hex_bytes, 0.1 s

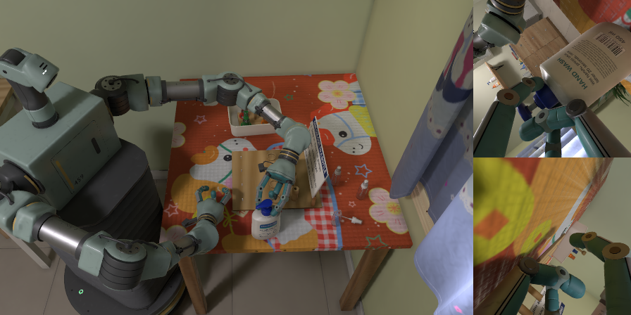R -107 1080 728, 9 40 91, 6 -92 40, 48, tips 0 29 103, 30 17 147, -30 17 147. L 63 967 604, -41 40 -82, 18 92 36, 34, tips 0 -28 102, 20 -9 152, -23 -10 153. Base. Camera 1102, -2 77 64, 100 3 0

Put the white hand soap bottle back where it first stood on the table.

800800800800800800A8E8008008008008008008008008007FE7D67ED800800800DCC800800800800800800800800800800800800
